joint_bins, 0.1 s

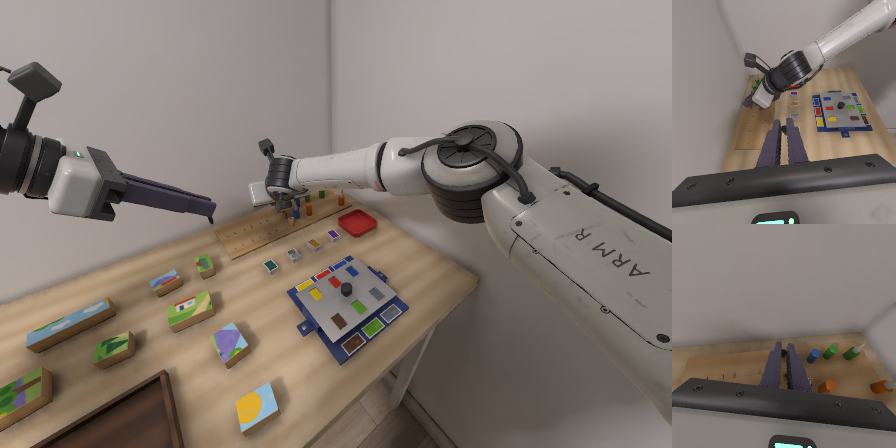R joints 100 -4 -124 51 -107 37 66, 762 25 896, 75 14 -64, 18 -98 0, 10. L joints 124 59 -113 109 -60 42 -16, 527 125 1045, 41 -65 -64, -84 -54 0, 11. Torso joints 287. Base. Head -12 38. Camera 154 -18 1269, 77 -16 -62, -21 -98 0

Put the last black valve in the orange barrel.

130 129 129 129 130 129 126 0 128 128 128 128 128 128 128 1 128 128 128 128 128 128
